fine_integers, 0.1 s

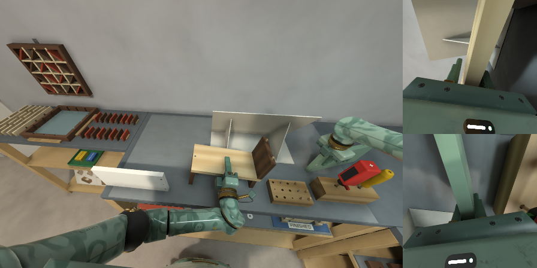R 536 -503 82, 5 -14 -99, -95 -31 0, 18. L 474 -68 108, 100 3 1, 0 16 -99, 36. Base. Head 5 46. Camera 129 6 627, 70 6 -72, 8 -100 0
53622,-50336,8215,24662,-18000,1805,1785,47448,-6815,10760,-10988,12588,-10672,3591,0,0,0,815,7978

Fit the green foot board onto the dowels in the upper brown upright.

53657,-50253,9194,24668,-18007,1834,0,47463,-6812,10752,-10990,12590,-10672,3591,1,0,0,809,7978
